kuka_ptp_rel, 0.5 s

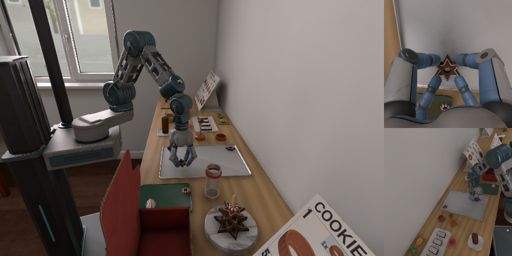R joints -34 85 28 116 0 35 3, 417 -183 42, 0 0 -100, 58 -81 0, 44, tips 0 -31 157, 32 0 157, 0 32 157, -32 0 157. Torso joints 571. Base. Camera 190 -887 540, 33 85 -42, 94 -35 2

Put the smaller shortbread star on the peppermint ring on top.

PTP_REL {A1 2.10, A2 -14.32, A3 7.05, A4 -12.97, A5 -0.12, A6 5.92, A7 8.17}
GRIP(28.9)
